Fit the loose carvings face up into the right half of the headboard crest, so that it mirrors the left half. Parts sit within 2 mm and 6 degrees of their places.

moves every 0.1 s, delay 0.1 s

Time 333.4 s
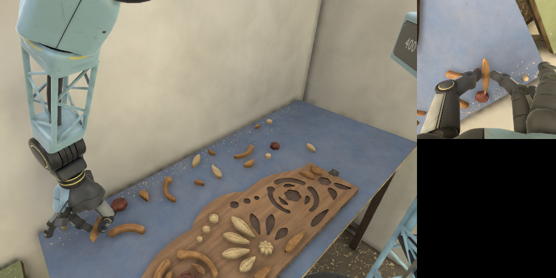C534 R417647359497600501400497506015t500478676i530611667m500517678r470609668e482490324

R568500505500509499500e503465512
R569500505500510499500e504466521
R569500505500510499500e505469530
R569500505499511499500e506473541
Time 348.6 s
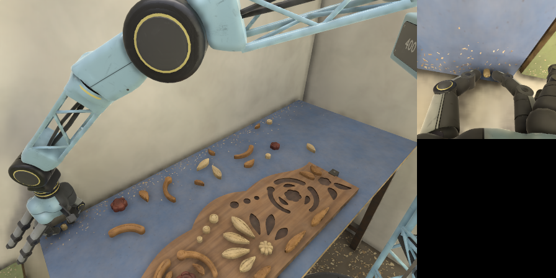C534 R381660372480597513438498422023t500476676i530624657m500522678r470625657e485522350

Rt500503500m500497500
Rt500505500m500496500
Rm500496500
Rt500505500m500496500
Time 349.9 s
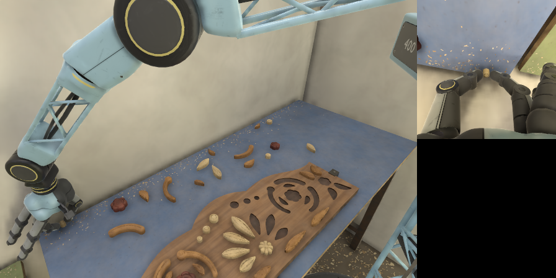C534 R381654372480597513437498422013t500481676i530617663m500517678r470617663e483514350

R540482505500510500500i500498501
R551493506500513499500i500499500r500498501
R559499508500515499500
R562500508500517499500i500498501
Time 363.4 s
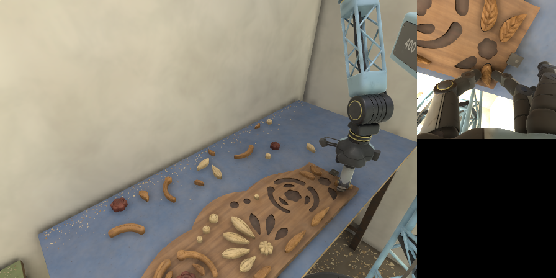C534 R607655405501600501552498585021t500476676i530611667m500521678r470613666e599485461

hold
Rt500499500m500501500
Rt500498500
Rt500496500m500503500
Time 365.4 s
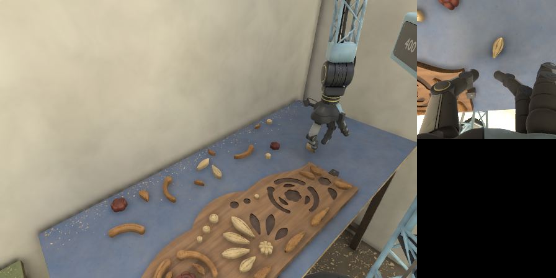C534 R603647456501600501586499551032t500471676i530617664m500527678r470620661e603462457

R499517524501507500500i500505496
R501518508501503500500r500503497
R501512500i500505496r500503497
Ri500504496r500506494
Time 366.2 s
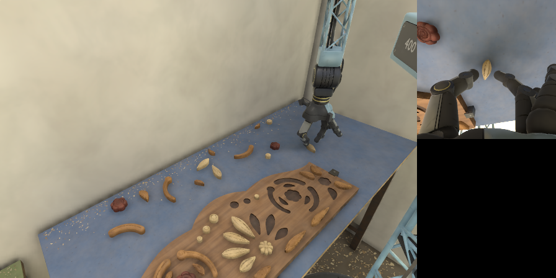C534 R602654467502600501592498540032t500471676i530624657m500527678r470618662e600470459

R500511502500501500500
R500514502
R500513501
R500510499
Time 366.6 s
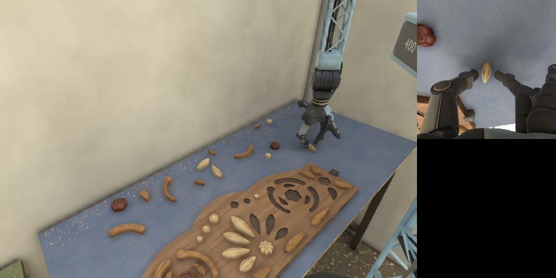C534 R602658468502600500592498539032t500471676i530624657m500527678r470619662e600473459

R500507500
hold
hold
Rt500501501m500497500
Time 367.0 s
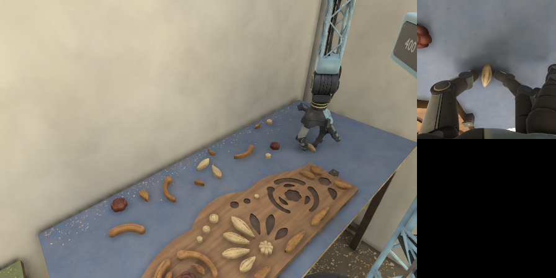C534 R602660468502600501592498539032t500472675i530624657m500527678r470619662e600476460

Rt500504501m500494500
hold
Rt500505500m500494500
Rt500506500
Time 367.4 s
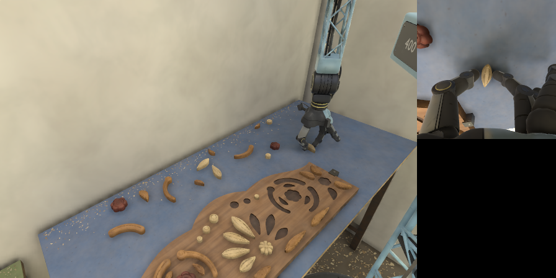C534 R602660468501600500592499539026t500473676i530624657m500522678r470619662e600476460

Rt500502499m500498499
Rt500504499i500496503m500495498r500504497
Ri500493506r500501499
R501499499t500504499i500492506m500495499r500499500
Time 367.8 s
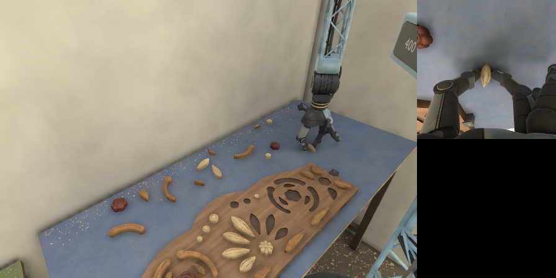C534 R602660468501600501592499539022t500475676i530624658m500520678r470619662e601476460

R501489499i500493505r500497502
R499477498501497499500i500493505r500495504
R493468488501485500500m500495498r500493505
R486468474500470500500
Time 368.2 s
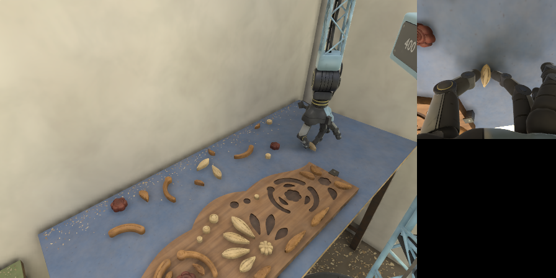C534 R602656468502600501592498540021t500476676i530615665m500519678r470617663e600472459

R481479465499461500500i500498502
R477492461499457500500
R478500461499456500500
R480500464500455500500
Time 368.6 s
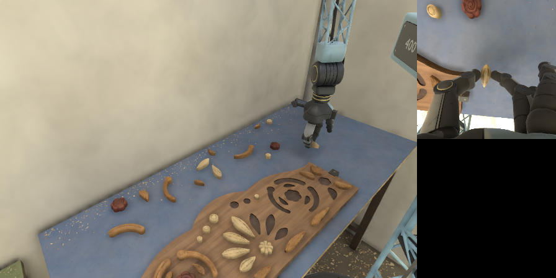C534 R595647455501600502560498580020t500476676i530612667m500519678r470611667e593463456

R481500466500455500500
R481500467499456500500e450506492
R483500469499457499500e446507489
R484500470499457499500e446507487
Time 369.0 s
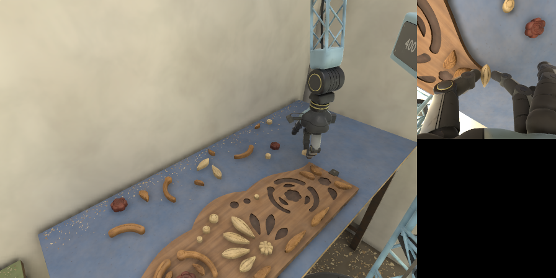C534 R588647440500600502500498600020t500476676i530611668m500519678r470611667e576464454

R484500471500456500500e444509484
R484500472500456500500
R484500472500456500500
R485500472499456499500
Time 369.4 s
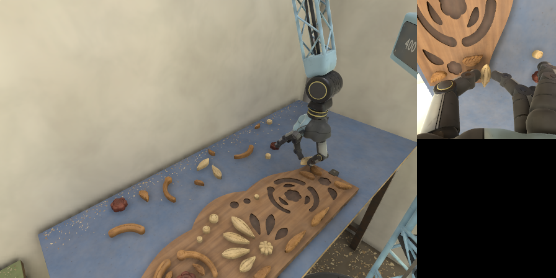C534 R582647428499600502440498580020t500476676i530611668m500519678r470611667e553468446

R486500473500457499500
R486500474500458500500
R486500475500459500500
R486500476500460500500
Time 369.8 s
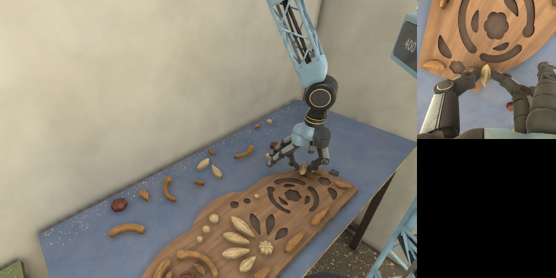C534 R576647416498600501404498528020t500476676i530611668m500519678r470611667e528475431

R486500475500461499500
R486500476500461499500
R487500477500461500500
R487500476500462500500
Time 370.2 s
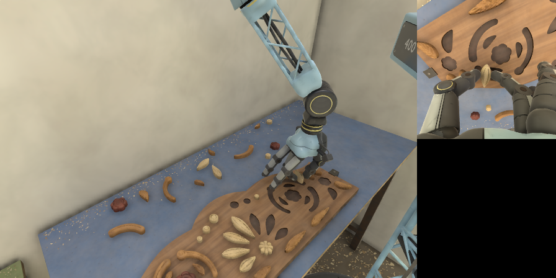C534 R570647406499600499404499471020t500476676i530611668m500519678r470611667e506483410

R486501476500462500500e462519439
R485501475500461500500e474510453
R486500473500460500500e486500471
R486500473500460500500e491493480
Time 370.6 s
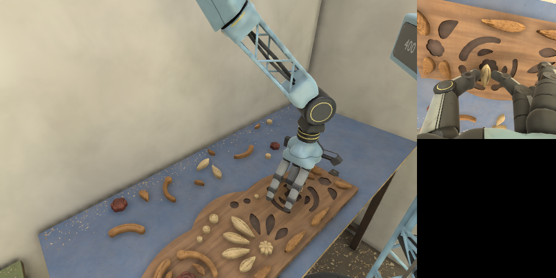C534 R565648395499600498435498424020t500476676i530611668m500519678r470611667e492490386

R484500473500460500500e492492480
R482500470500459500500e492493477
R482499468500458500500e490491473
R482500467499458500500e490493469
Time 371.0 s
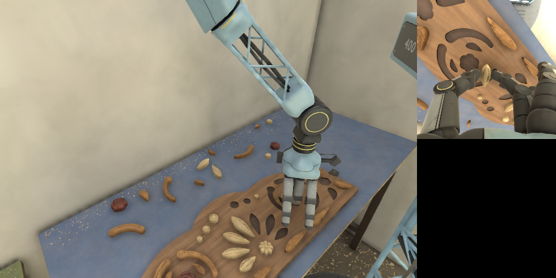C534 R558647383500600499488499401020t500476676i530611668m500519678r470611667e488487377

R480500465499458500500e491492468
R478501462500459500500e491492464
R478501460500462500500e491490462
R481504466499469500500e493496464
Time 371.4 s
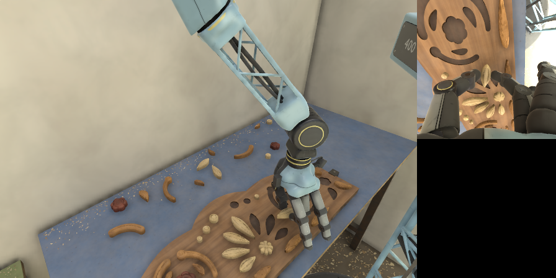C534 R552647370501600499540498409020t500476676i530611668m500519678r470611667e485483362

R487507477499480500500e494502469
R493507489499491501500e496506481
R498504496500497501500e498504494
hold
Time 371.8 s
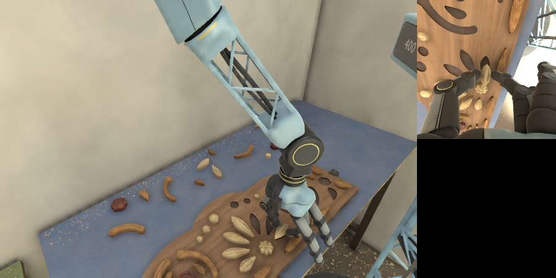C534 R545650357502600499572498431020t500476676i530611668m500519678r470611667e482484349

hold
hold
R502500504499501499500
R504500508498503498500
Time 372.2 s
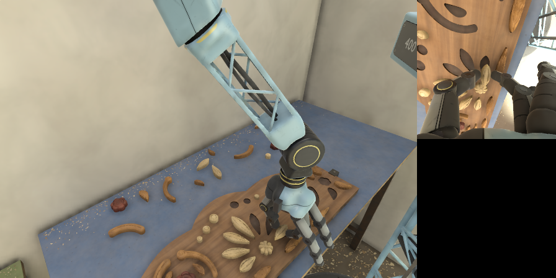C534 R545650357501600499573498431020t500476676i530611668m500519678r470611667e482484349

R504502509498503498500
R503504507498502499500
R502508503499501499500
R501509501
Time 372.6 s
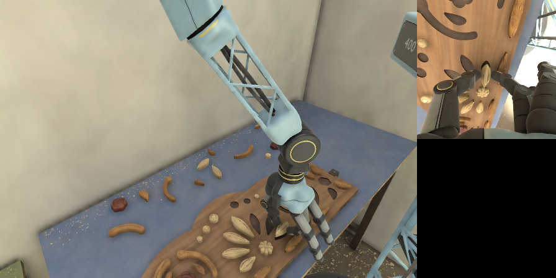C534 R547651360503600496570495429020t500476676i530611668m500519678r470611667e483484357

R500508500
R500506500
R500504500
hold
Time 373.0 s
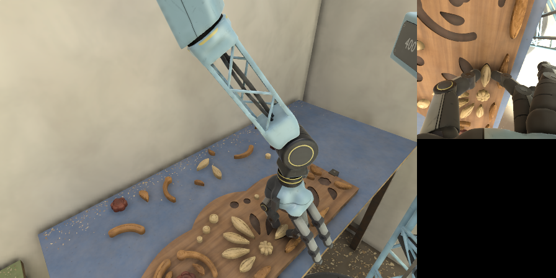C534 R547654360504600496570494429020t500476676i530611668m500519678r470611667e483487357

hold
hold
Rm500497499
Rt500501500m500499500
Rt500499500m500501500
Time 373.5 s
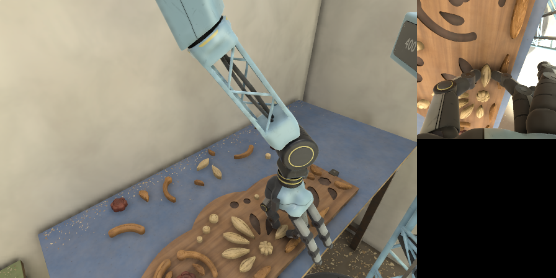C534 R547655361504600496570495429021t500476676i530611668m500520678r470611667e483488357

hold
Rt500498500
Rt500498500m500501500
Rt500496500m500502499
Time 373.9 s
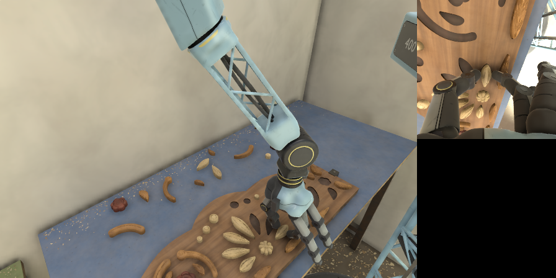C534 R547655360504600496570495429023t500476676i530611668m500521678r470611667e483488357

Rt500496500
Rt500495501m500503500
Rm500501501
R500498500
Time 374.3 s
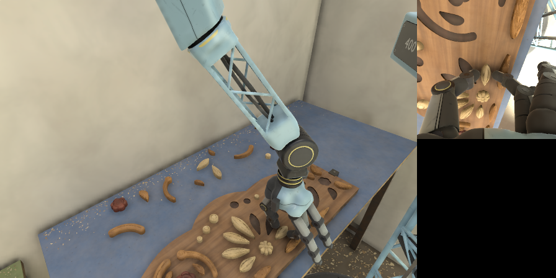C534 R547655360504600496570495429026t500473675i530611668m500523678r470611667e483488357

R499488500t500497501
R494478502500501500500t500499500i500502499m500501500r500502499
R476479510500506500500t500502500i500507495m500501500r500507495e509461518
R457487519500512500500i500510492r500510493e514456533
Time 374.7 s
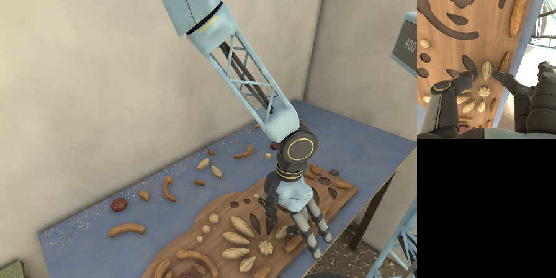C534 R545649361504600496569495428030t500471676i530613667m500523678r470612667e484482357

R443494526500517500500i500509492r500509493e518462539
R440498527500520500500i500507494r500507494e519470540
R439500527501522500500t500501500e519478539
R439500527501525501500i500503498r500504496e517485533
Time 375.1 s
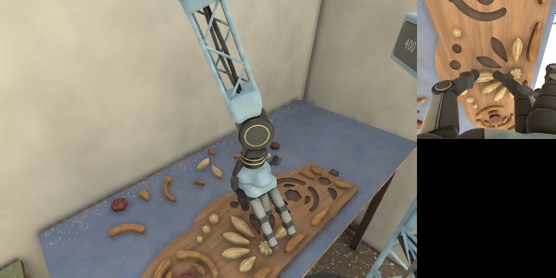C534 R522646370503600496549495413028t500473676i530623659m500524678r470621660e490467372

R439500527501527501500e515490529
R440501526500527501500e511495522
R439500526500528501500e507499514
R439500526501528500500r500505496e503502507
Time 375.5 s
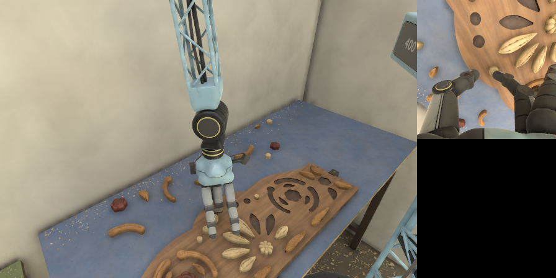C534 R496646381501600496513496401028t500473676i530625657m500524678r470621660e495462384

R437500527502530500500
R429500530501533501500
R428500530501531501500r500501499
R437501527501527500500
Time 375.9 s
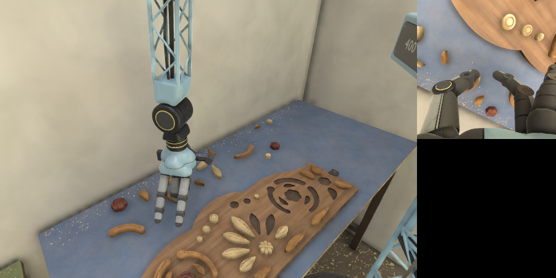C534 R470646391500600497471497404028t500473676i530625657m500524678r470625657e495464385

R441501526501523500500
R442501525501521501500
R449507523501517501500
R459513517501512501500e490532488
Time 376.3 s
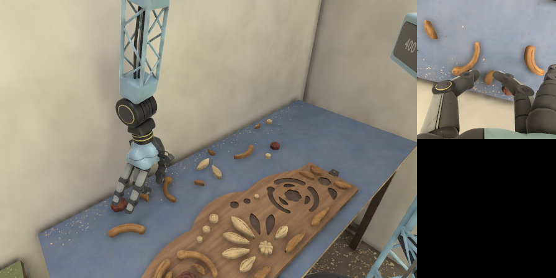C534 R445647401500600498442498419028t500473676i530625657m500524678r470625657e492473381

R478518510501507500500e493529492
R492518503501504501500e496521496
R501512501e499510500
R502505500e500503501
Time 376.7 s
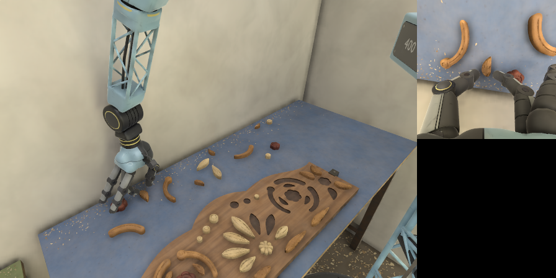C534 R436654404499600498433499425028t500473676i530625657m500524678r470625657e489484378

hold
R500500500500500500500
R500500500
hold
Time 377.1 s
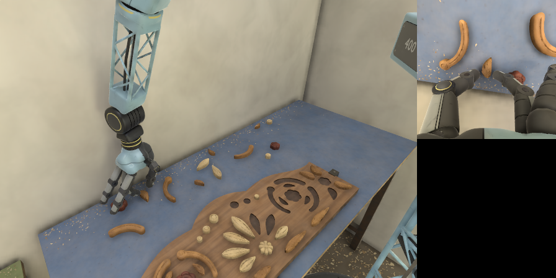C534 R436654404499600499433498425028t500473676i530625657m500524678r470625657e489485378

R501501500t500499500m500501500
R500505500t500498500m500503500
R500509500500499500500
R500512499
R500513499
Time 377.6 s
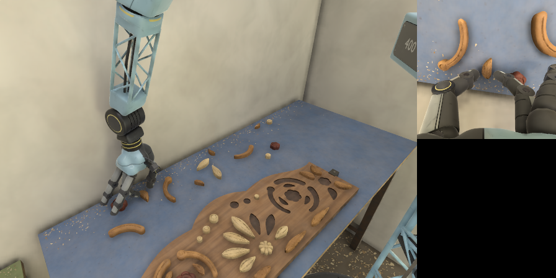C534 R436656404499600499434498425031t500472676i530625657m500526678r470625657e489487378

R500511500
R500507501
hold
hold
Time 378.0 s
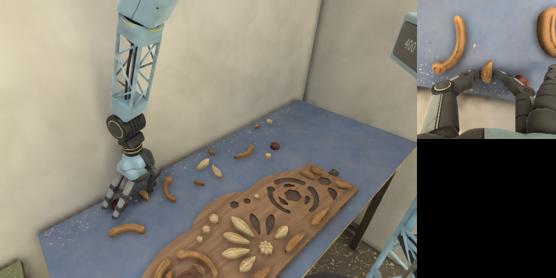C534 R436660404499600499434498425032t500471676i530625657m500527678r470625657e489491378

Rt500499500
hold
Rt500501500m500497500
Rt500504500m500494499
hold
R500501499t500505500m500494500
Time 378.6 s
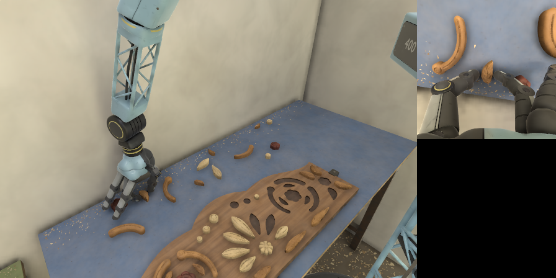C534 R436660404499600499434499425029t500472676i530625657m500525678r470625657e489491378

Rt500505500
Rt500505500
Rt500502499i500499501m500497498r500498502
Rt500502499i500496503m500496498r500495504
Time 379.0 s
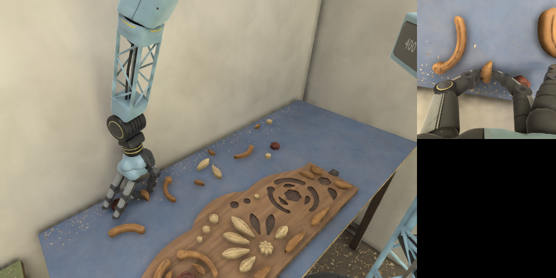C534 R437660404499600499434499425022t500475676i530625657m500521679r470625657e489491378

R500499499t500504499i500495505m500494498r500494505
R500489499i500495504r500494505
R503476500i500493506r500493505
R516467500500502500500
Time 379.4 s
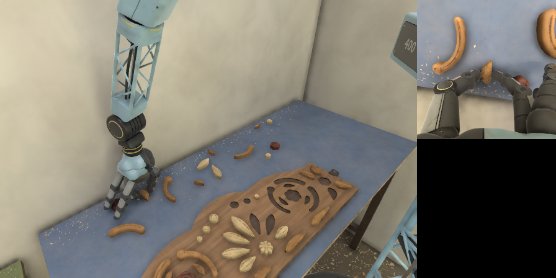C534 R437659404499600499434499425021t500476676i530620661m500520678r470619661e489490378

R534468499500505500500r500495504
R551479498500507500500i500500499r500496503
R562492497499508500500
R567499496499508499500
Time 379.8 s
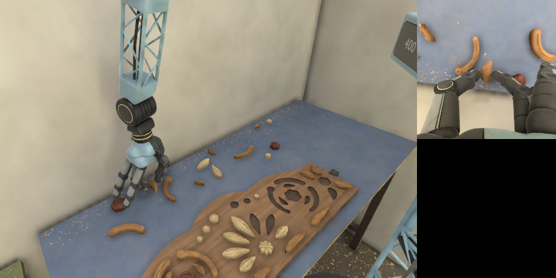C534 R449647404498600499430498429021t500476676i530615666m500520678r470613666e492473381

R567500497500509499500
R566499497500510499500
R566500496499511500500
R567500497499511500500
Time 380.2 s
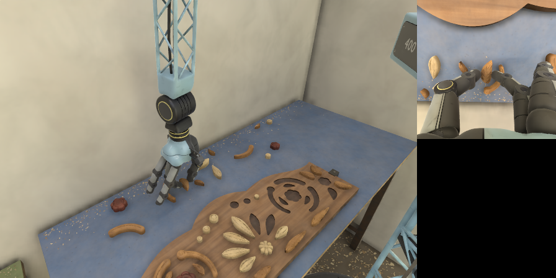C534 R477647403498600500421498438021t500476676i530611668m500520678r470611668e498465391

R568500497500512499500
R566500496500512499500
R566500496500512499500e533501542
R567500497499512500500e539504546
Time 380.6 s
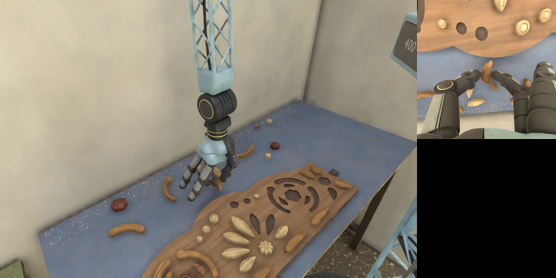C534 R504647403498600500412498453021t500476676i530611668m500520678r470611668e508463406

R567499497499512500500e542508545
R566500496500512500500e544510544
R566500495500512499500e547512543
R567500496499511499500
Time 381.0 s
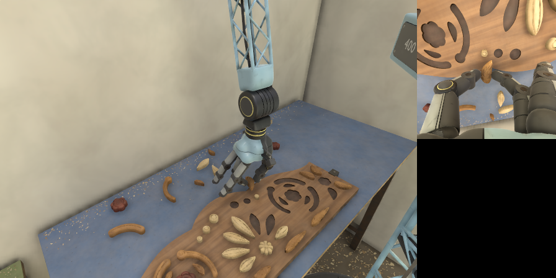C534 R532647403498600500405498469021t500476676i530611668m500520678r470611668e525465426

R566499497499511500500
R566500496500510500500
R566500496500510500500e562515534
R566500497500509499500e568515531
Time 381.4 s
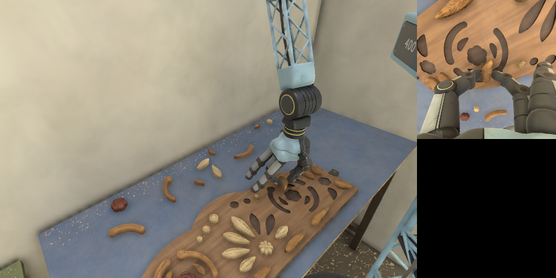C534 R560647402498600500401498484021t500476676i530611668m500520678r470611668e547471443

R565500497500508499500e569515526
R559500497500507500500e562513519
R549501496500505500500e551511513
R534505497500503499500e537512508
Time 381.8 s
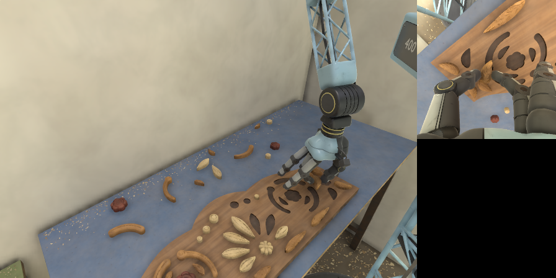C534 R586647402498600500400498496021t500476676i530611668m500520678r470611668e574477456

R520508500500502499500e521510505
R508506500e505506502
Re499503500
hold
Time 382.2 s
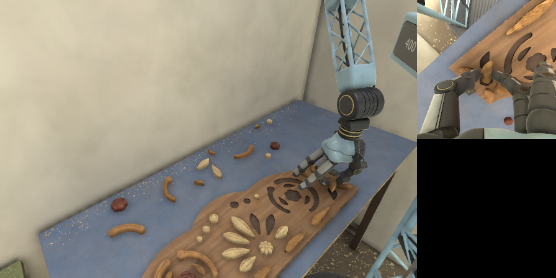C534 R597649402498600500400498499021t500476676i530611668m500520678r470611668e585481459

R500500500
hold
R501502496
R502503491500499501500
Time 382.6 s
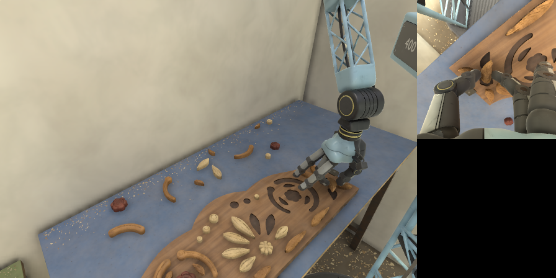C534 R597649401499600500400499500021t500476676i530611668m500520678r470611668e585481459

R503504491
R502505494
R501508497
R500510498
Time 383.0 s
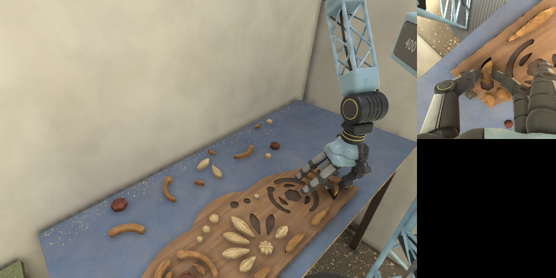C534 R598651399498600500400498499021t500476676i530611668m500520678r470611668e586485459

R500509500
R500507500
hold
hold
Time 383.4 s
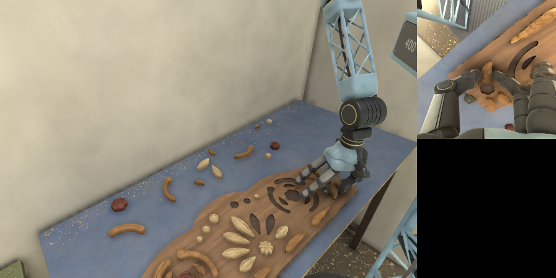C534 R598655398498600500400498499021t500476676i530611668m500520678r470611668e586489459

hold
Rt500502499i500505497m500496499
Rt500501500i500502499m500499500
Rt500499500i500499500m500501500
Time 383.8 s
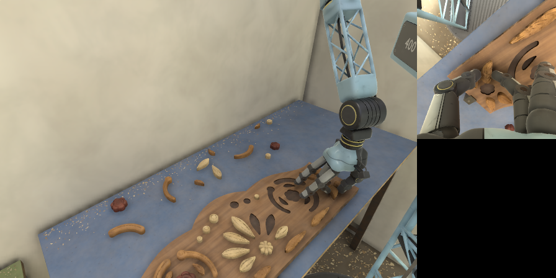C534 R598655398498600500400498499021t500476676i530613667m500521678r470611668e585489459

Ri500498502
Rt500498500i500497502
Rt500498500i500501500m500501499
Rt500495500m500503499
